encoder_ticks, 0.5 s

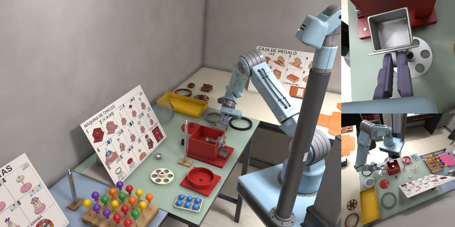R joints -9 54 -20 94 16 104 -16, 522 87 77, -49 62 -62, 79 61 -1, 7. Torso joints 511. Base. Camera -616 843 918, 80 -33 -50, -38 -92 0
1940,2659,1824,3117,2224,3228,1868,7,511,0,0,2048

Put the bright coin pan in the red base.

1936,2664,1843,3100,2227,3253,1878,0,511,0,0,2048
